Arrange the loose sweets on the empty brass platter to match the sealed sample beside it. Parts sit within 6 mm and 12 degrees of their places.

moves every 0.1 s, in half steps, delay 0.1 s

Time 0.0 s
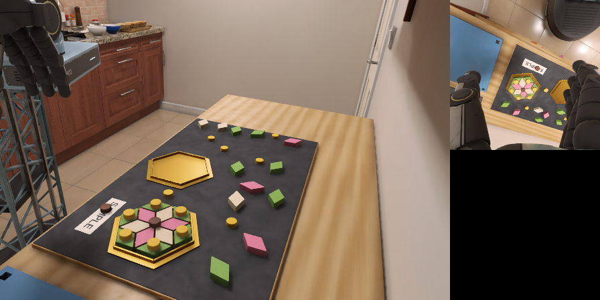C527 R418547381500600500498500600152t500408676i530590678m500590678r470590678e358415457

hold
Ri500503499r500503499
Ri500513494r500513494
Ri500521490r500521490
Ri500528482r500528482
Ri500521485r500521485
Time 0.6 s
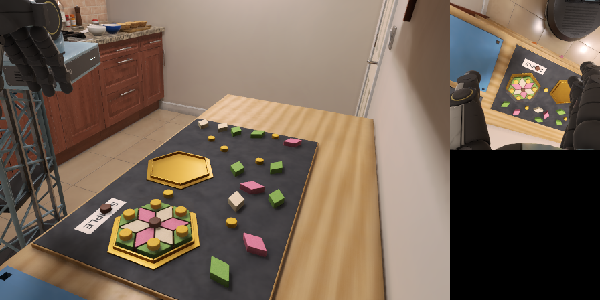C527 R418547381500600500498500600152t500408676i530606671m500590678r470606671e358415457

Ri500512490r500512490
hold
Ri500508494r500508494
Ri500507494r500507494
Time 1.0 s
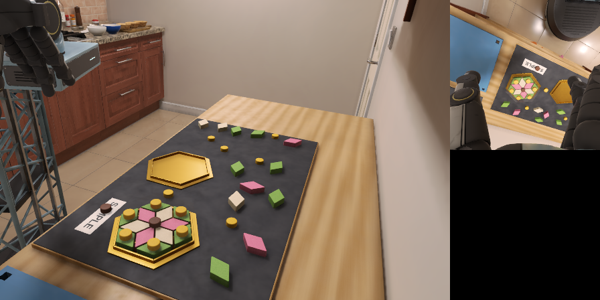C527 R418547381500600500498500600152t500407676i530618663m500590678r470618663e358415457

R504504499500504500500t500504500m500497500
R510512497500512500500t500507500m500493500
R519522496500524500500t500510500m500490500
R528532494500534500500t500511500m500489500
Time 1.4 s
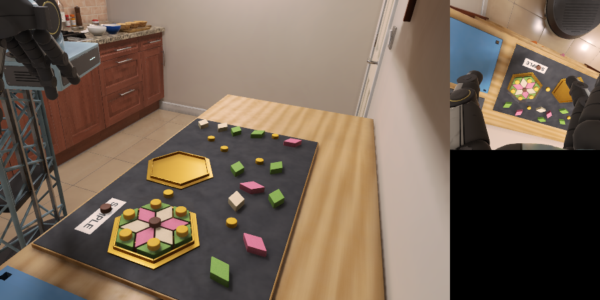C527 R420548380500600500504500600149t500412676i530624657m500585679r470624657e359415456

R534536492500540500500t500510499m500489499
R536538491500542500500t500508499m500489499
R534538492500542500500t500507499m500490499
R535538494499540498500t500506500m500490500
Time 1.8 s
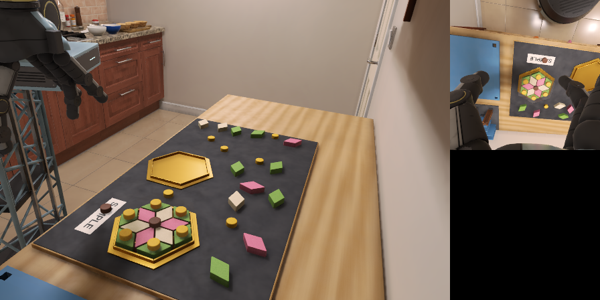C527 R426556379500600501532500595124t500424676i530624657m500571678r470624657e364419450

R535538494499540498500t500507500m500489500
R534538492500540500500t500507500m500488500
R534538492500540500500t500508500m500488500
R534538492498542501500t500509500m500488500
